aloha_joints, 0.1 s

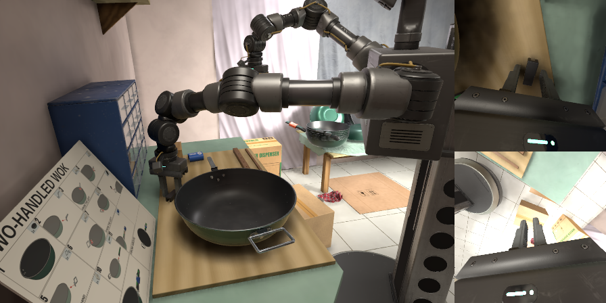R joints 132 21 -132 86 -68 40 -106, 577 -257 254, 0 0 -100, 97 -26 0, 12. L joints 95 14 -129 37 -69 33 30, 688 326 28, 0 0 -100, 100 4 0, 40. Torso joints 599. Base. Camera 212 987 475, 36 -86 -36, -93 -37 -5
[1.654, 0.240, -2.254, 0.643, -1.203, 0.571, 0.520, 0.36, 2.296, 0.363, -2.308, 1.507, -1.191, 0.691, -1.857, 0.11, 0.599, 0.000, 0.000, 0.000]

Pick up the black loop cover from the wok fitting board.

[1.654, 0.240, -2.254, 0.643, -1.203, 0.571, 0.519, 0.00, 2.296, 0.363, -2.307, 1.507, -1.191, 0.690, -1.857, 0.11, 0.599, 0.000, 0.000, 0.000]
